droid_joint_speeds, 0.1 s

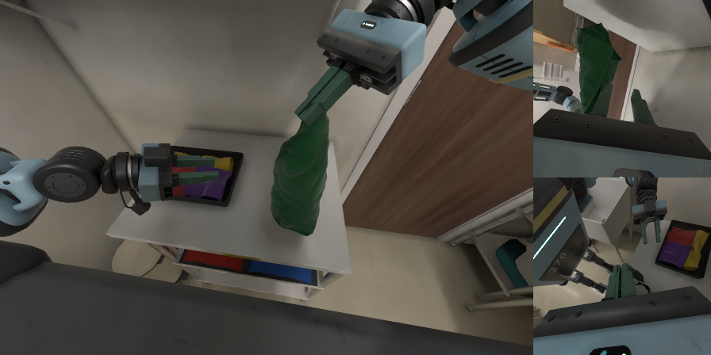R joints 126 29 -75 91 141 -83 125, 412 -11 387, -42 61 -67, 82 57 0, 2. L joints 96 83 -80 139 97 -15 -15, 417 167 240, 47 -83 -31, 87 49 1, 34. Torso joints 431. Base. Head 8 50. Camera 177 11 517, 64 9 -76, 15 -99 0

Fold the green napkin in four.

[0.17, -0.04, -0.07, 0.09, -0.16, -0.11, 0.10, 1.00, -0.02, -0.06, -0.05, 0.02, -0.32, 0.04, 0.27, 0.72, 0.000, 0.000, 0.000, 0.00, 0.00, 0.00]
